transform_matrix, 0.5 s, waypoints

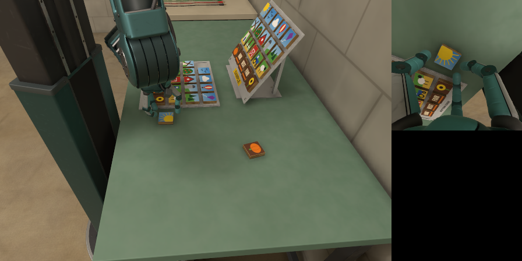R 91 91 863, 0 0 -100, -97 -25 0, 49, tips 0 -65 153, 14 8 151, -15 9 152. Base. Camera 338 -499 1378, -14 71 -69, 98 21 1
matrix: 0.253 -0.967 0.004 0.091 -0.967 -0.253 -0.001 0.091 0.002 -0.003 -1.000 0.863; gripper: 0.049; thumb: 0.000 -0.065 0.153; index: 0.014 0.008 0.151; middle: -0.015 0.009 0.152
base: 0.000 0.000 0.000

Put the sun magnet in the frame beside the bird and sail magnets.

matrix: 0.251 -0.968 0.001 0.092 -0.968 -0.251 -0.002 0.091 0.002 -0.001 -1.000 0.837; index: 0.014 0.008 0.152; middle: -0.015 0.008 0.152
